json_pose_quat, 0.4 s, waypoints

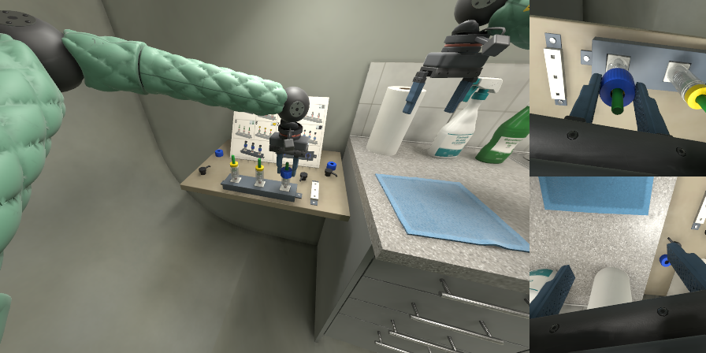R 599 -486 302, 0 0 -100, 0 100 0, 110. L 630 -121 101, 0 1 -100, 44 90 0, 38. Camera 148 -12 427, 81 -6 -58, -8 -100 0
{"right": {"position": [0.599, -0.486, 0.302], "rotation": [0.001, 0.000, -1.000, -0.001], "gripper": 0.110}, "left": {"position": [0.630, -0.121, 0.101], "rotation": [0.001, -0.227, -0.974, -0.002], "gripper": 0.038}}

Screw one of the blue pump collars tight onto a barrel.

{"right": {"position": [0.599, -0.487, 0.302], "rotation": [0.001, 0.000, -1.000, 0.001]}, "left": {"position": [0.630, -0.121, 0.099], "rotation": [0.000, -0.623, -0.783, -0.002], "gripper": 0.034}}
